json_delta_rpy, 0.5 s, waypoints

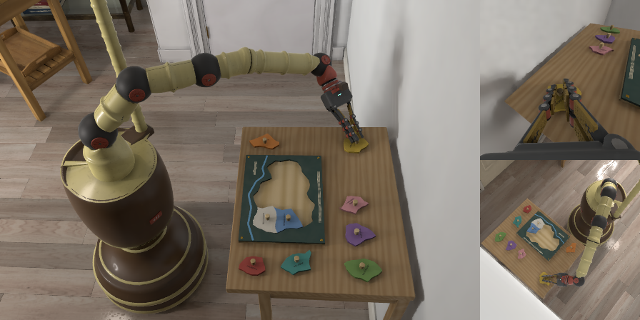R 682 590 39, 77 -29 -56, -35 -94 1, 13. Camera 1145 -432 1239, -46 45 -77, 76 65 -8

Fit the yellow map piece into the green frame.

{"arm": {"position": {"x": 0.5, "y": -1.6, "z": 47.3}, "rotation": {"roll": 0.0, "pitch": 0.2, "yaw": 0.0}, "grip": 0.00}}
